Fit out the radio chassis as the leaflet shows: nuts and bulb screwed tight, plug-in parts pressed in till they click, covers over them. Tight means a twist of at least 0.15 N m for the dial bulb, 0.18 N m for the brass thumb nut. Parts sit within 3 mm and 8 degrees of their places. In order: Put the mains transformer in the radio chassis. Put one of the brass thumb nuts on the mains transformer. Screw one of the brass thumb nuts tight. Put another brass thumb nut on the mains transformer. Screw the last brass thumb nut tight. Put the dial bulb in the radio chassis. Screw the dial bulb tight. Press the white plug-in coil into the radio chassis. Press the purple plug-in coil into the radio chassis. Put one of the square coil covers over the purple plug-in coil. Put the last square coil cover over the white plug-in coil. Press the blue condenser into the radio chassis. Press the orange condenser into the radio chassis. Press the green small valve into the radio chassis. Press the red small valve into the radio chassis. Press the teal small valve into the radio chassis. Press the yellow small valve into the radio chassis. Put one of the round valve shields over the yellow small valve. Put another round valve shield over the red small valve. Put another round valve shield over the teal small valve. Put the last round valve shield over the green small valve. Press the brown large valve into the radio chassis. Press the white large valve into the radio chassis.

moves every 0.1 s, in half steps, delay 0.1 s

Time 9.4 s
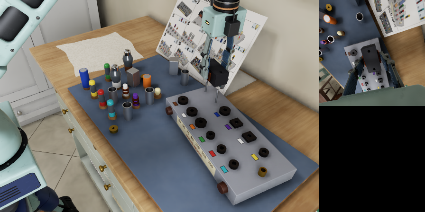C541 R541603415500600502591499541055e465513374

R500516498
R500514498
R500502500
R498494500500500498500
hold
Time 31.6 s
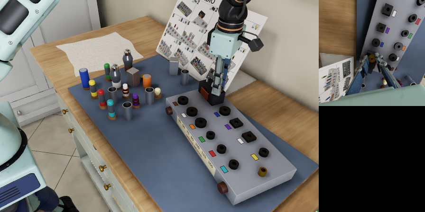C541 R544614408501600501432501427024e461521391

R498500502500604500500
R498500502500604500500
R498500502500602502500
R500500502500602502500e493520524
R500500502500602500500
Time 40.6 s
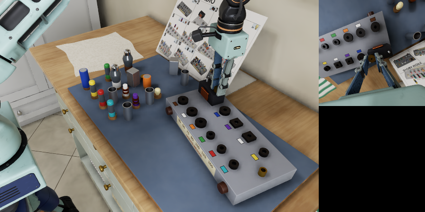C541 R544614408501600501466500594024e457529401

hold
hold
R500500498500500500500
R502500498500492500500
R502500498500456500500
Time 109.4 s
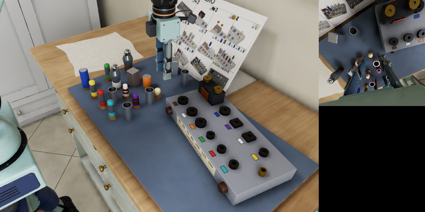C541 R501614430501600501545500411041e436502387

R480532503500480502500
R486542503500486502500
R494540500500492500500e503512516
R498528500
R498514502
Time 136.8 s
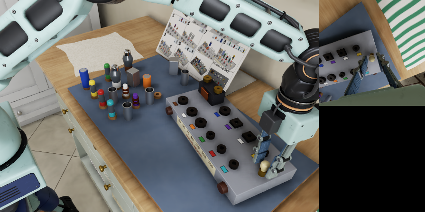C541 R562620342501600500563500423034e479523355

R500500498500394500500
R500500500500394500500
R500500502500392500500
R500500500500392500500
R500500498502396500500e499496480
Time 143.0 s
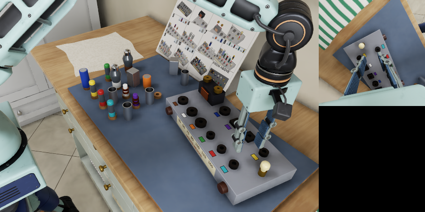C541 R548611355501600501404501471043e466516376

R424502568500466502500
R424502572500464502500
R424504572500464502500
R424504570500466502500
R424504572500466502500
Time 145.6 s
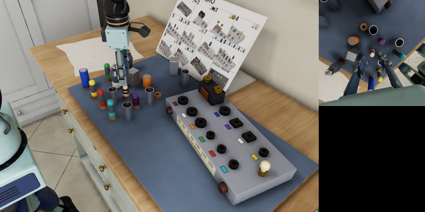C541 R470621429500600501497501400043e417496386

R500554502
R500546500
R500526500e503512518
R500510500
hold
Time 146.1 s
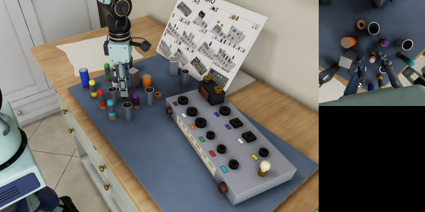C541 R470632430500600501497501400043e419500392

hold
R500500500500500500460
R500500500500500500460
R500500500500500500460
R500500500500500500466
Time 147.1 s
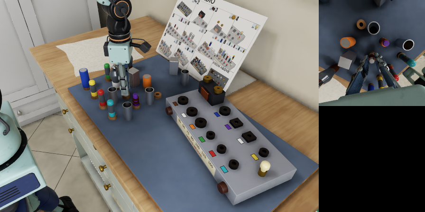C541 R470632430500600501497501400021e419500392

R502458498
R508434494500502500500
R519424489500506500500
R533430480500512502500
R548448468498518502500
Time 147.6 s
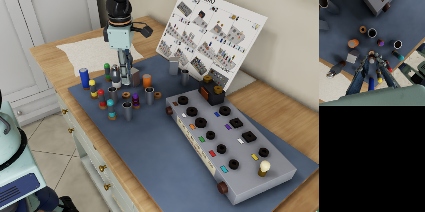C541 R475614426500600501491501400021e417494383

R566468457498524500500
R579484450500528500500
R587492443500530500500
R591496443500532500500
R593498441500532498500e543522520
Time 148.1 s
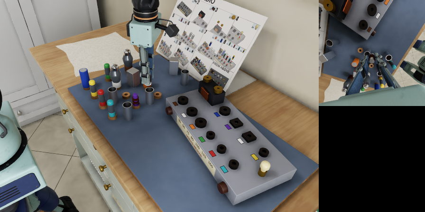C541 R498610411500600501463501407021e426496383

R595500441500532498500
R591500441498532498500
R595498439498534498500
R595498439500534498500
R593498441500534500500
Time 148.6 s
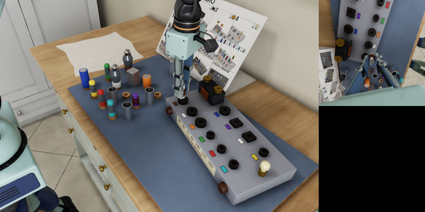C541 R521610397500600500439500421021e441504386

R593498441500532500500
R591500443500532498500
R591498441500532498500
R591498441500532498500
R593500441500532498500
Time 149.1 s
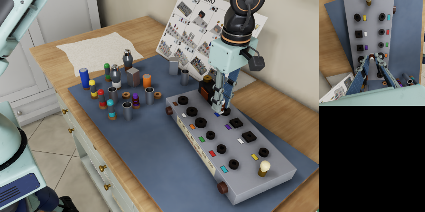C541 R547609380500600500417500443021e462517383

R587504447500530498500
R562514459500522498500
R535524478500512498500
R514518493500506496500
hold
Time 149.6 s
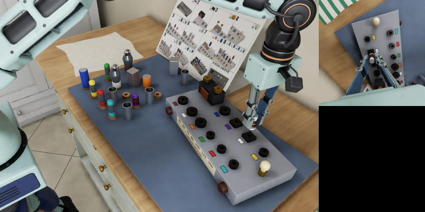C541 R561613371500600500409500459021e475528378

R500498500
hold
R500502500
R500510500
R500518500e504512508
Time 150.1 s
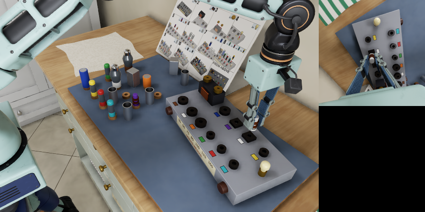C541 R561613371501600500409501459021e474527378

R500526500
R500528500
R500526500
R500524500
R500524500
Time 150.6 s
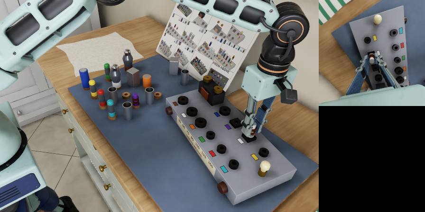C541 R561620371501600500409501459021e475530379

R500526500
R500532500
R500534500
hold
R500530502
R500516502
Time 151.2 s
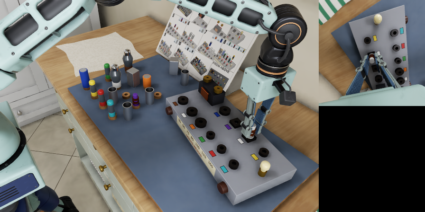C541 R561620370502600501409502459021e476531379

R500502502
R500498500
R500494500
hold
hold
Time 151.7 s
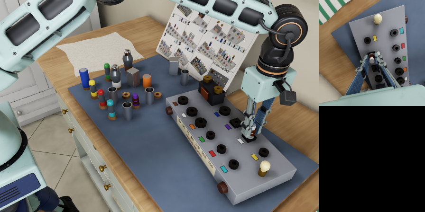C541 R561620370501600501409501459021e475530379

R500496502498500502517
R500498502
R500500500
hold
hold
hold
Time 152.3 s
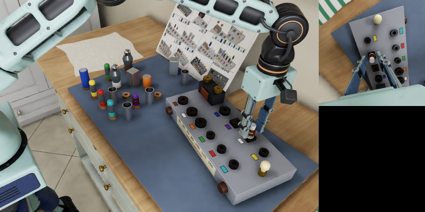C541 R561620370501600500409500459038e476530379

hold
R500502500
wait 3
R500478500
R498456502500498500504
R486446507500492500500
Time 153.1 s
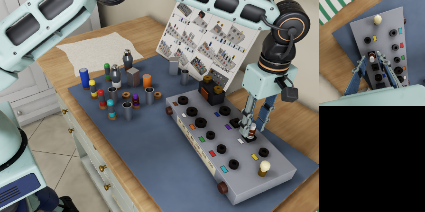C541 R561615371501600500409500459041e475529379

R469452516500484500500
R450474527500476500500
R438496535500468500500
R432506538500464502500
R432506538500464502500e447462519
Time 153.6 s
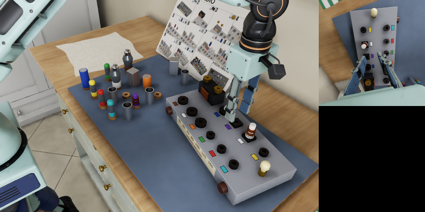C541 R547610378501600500422501438042e462516382

R430506538500464500500
R428506538500464500500
R430504538500464502500
R432506538500462502500
R432506538500464502500
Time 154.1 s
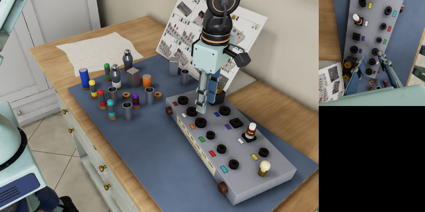C541 R527612390502600501451501413042e447506384

R430506538500464502500
R430506538500464502500
R432506538500464502500
R432506538500464500500
R432506538500464500500
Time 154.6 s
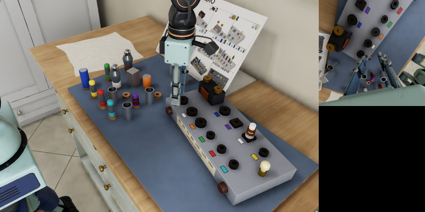C541 R510613400501600501480501402042e435498381

R430506538500464502500
R432506538500464502500
R432506538500464502500
R432506536500464500500e466490494
R432508538500464500500
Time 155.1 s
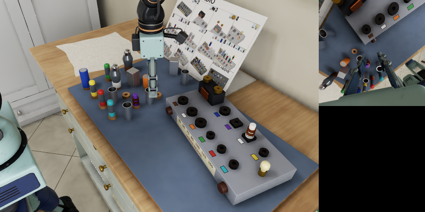C541 R489615411501600501519501402042e425494378

R436510535500468502500
R453518526500476502500
R473526515500486500500
R490520507
hold
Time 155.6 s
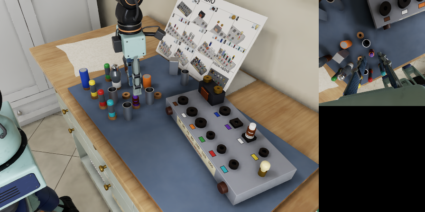C541 R480620417501600501534500406042e422494379

R500500500500500502500
hold
hold
R500510500
R500526500
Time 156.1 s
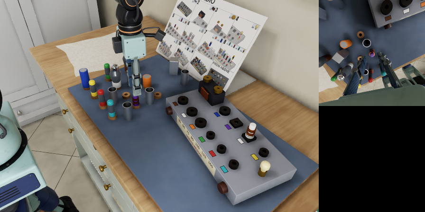C541 R480621417500600501534501406042e423494380

R500544500
R500552498
R500544498
R500526500
R500512500
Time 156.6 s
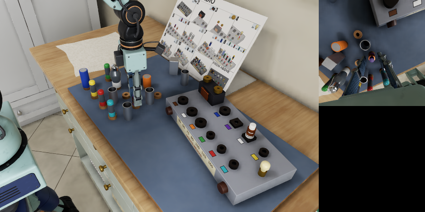C541 R480631417500600500534500406042e427498386

hold
hold
R500500500500500500460
R500500500500500500460
R500500500500500500460
hold
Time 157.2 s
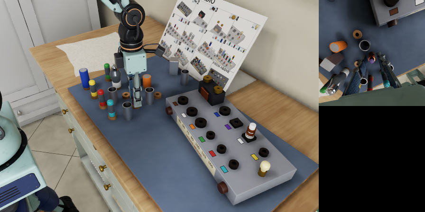C541 R480632417500600501534500406026e427498386

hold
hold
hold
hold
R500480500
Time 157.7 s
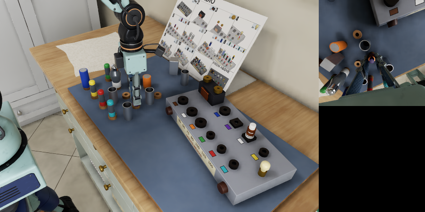C541 R480632416500600500534500406021e427498386

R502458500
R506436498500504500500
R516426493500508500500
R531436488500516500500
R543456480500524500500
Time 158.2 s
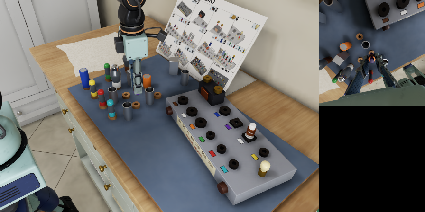C541 R483616415501600501527501404022e423493378

R555478477500532500500
R563490473500536500500
R568496472498538500500
R568496472498538500500
R568496472500540500500e531520524
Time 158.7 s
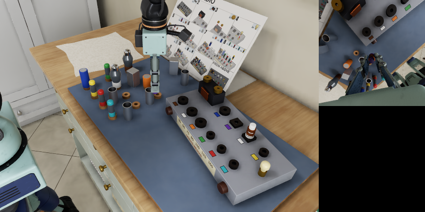C541 R502612407500600500491500400021e430496381

R570496470500540498500
R568496472500538498500
R566496471500536500500
R568496472500538500500
R568496472500538498500
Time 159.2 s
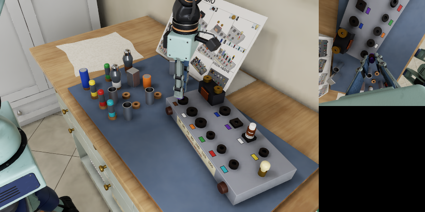C541 R520611399500600500455500410021e441503386

R568496472500538498500
R568496472500538498500
R568496472500538498500
R568496472500538498500
R568496472500538500500
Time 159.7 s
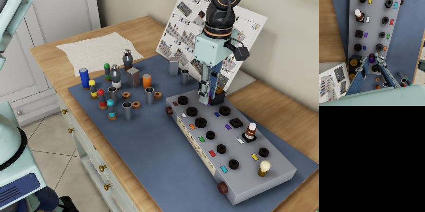C541 R537610392500600500429500430021e454512387

R568496472502538500500
R568496472500538498500
R561500473500536498500
R545512480500526498500
R529524487500514498500
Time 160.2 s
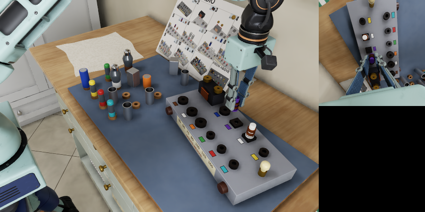C541 R554610384500600500410500456021e467523385

R512516495500506498500
hold
hold
hold
R500510502
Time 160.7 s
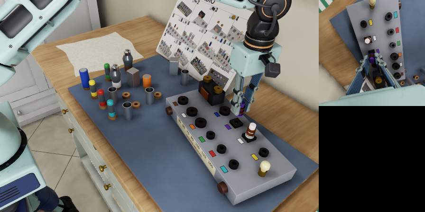C541 R555612384501600501409501459021e469525385

R500520500e504512508
R498528500
R498528500
R500526500
R500524500
